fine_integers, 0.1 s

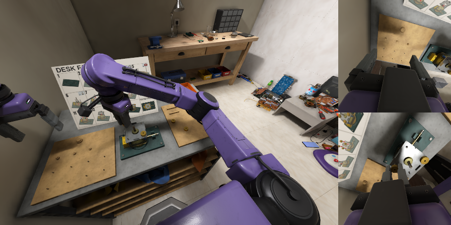R 457 21 125, 0 0 -100, -77 -63 0, 20. L 478 269 178, 0 0 -100, 0 -100 0, 94. Base. Head -23 46. Camera 124 -31 478, 64 -27 -72, -39 -92 0
45674,2109,12546,28392,-13441,-68,2032,47831,26918,17751,31413,0,-6,9400,0,0,0,-4010,8014

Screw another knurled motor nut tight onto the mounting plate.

45727,2212,12226,28384,-13452,-72,0,47821,26924,17756,31411,-2,-6,9400,-17,24,-1,-4001,8015
